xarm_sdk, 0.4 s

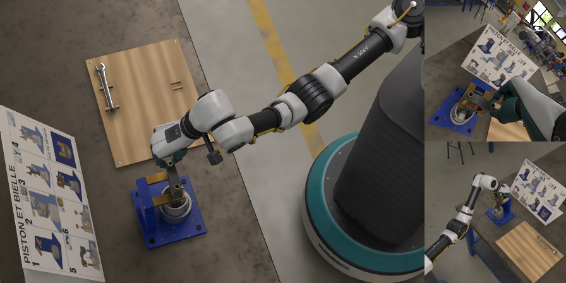R 698 -377 231, 0 0 -100, 81 -58 0, 1, tips 11 35 125, 19 57 126, 7 45 69, -10 41 62, -22 41 56. Base. Camera 1172 132 1751, -34 -28 -90, -67 74 3
arm.set_servo_cartesian([697.6, -376.9, 230.8, -179.9, 0.0, 54.6])
arm.set_gripper_position(5)
arm.move_thumb(10.8, 35.5, 124.8)
arm.move_index(18.7, 57.1, 125.7)
arm.move_middle(6.9, 44.9, 69.5)
arm.move_ring(-10.0, 41.1, 62.0)
arm.move_little(-21.6, 40.5, 56.2)
base.move(0.0, 0.0, 0.0)

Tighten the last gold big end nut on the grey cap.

arm.set_servo_cartesian([697.3, -376.7, 231.0, -179.8, 0.0, 54.5])
arm.set_gripper_position(21)
arm.move_thumb(15.8, 32.0, 124.8)
arm.move_index(15.8, 60.9, 125.7)
arm.move_middle(6.9, 44.9, 68.7)
arm.move_ring(-10.1, 41.0, 61.7)
arm.move_little(-21.1, 40.6, 55.8)
